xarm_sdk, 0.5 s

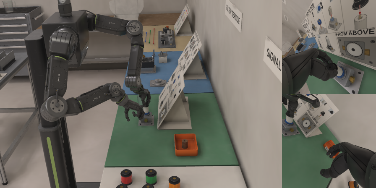R 370 -206 181, 0 0 -100, 96 26 0, 44, tips 13 11 104, 20 68 105, 5 68 105, -9 34 56, -18 33 50. L 420 83 114, 0 0 -100, -50 -87 0, 23, tips 20 -22 104, 20 -57 105, 6 -59 105, -9 -36 47, -18 -35 43. Base. Camera 482 -1682 1002, -4 90 -42, 100 3 -5
right.set_servo_cartesian([369.7, -205.9, 181.0, 179.8, 0.1, 105.2])
right.set_gripper_position(466)
right.move_thumb(12.6, 10.9, 104.3)
right.move_index(20.4, 67.6, 104.9)
right.move_middle(5.0, 67.7, 105.1)
right.move_ring(-8.5, 33.8, 55.5)
right.move_little(-17.8, 33.3, 49.8)
left.set_servo_cartesian([419.6, 82.6, 114.1, -179.9, 0.0, -29.9])
left.set_gripper_position(246)
left.move_thumb(19.8, -22.3, 103.8)
left.move_index(20.2, -57.1, 104.8)
left.move_middle(5.6, -59.2, 104.7)
left.move_ring(-8.6, -36.2, 47.2)
left.move_little(-18.1, -35.0, 43.1)
base.move(0.0, 0.0, 0.0)

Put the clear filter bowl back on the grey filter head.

right.set_servo_cartesian([369.9, -205.6, 181.0, 179.8, 0.1, 105.2])
right.set_gripper_position(463)
right.move_thumb(12.7, 10.4, 104.3)
right.move_index(20.4, 67.7, 104.9)
right.move_little(-18.4, 33.4, 49.2)
left.set_servo_cartesian([419.7, 83.5, 114.7, -180.0, 0.0, -18.8])
left.set_gripper_position(493)
left.move_thumb(13.0, -7.4, 104.4)
left.move_index(19.7, -71.3, 105.4)
left.move_middle(5.2, -71.3, 105.3)
left.move_ring(-8.6, -34.0, 54.3)
left.move_little(-17.8, -33.0, 48.3)
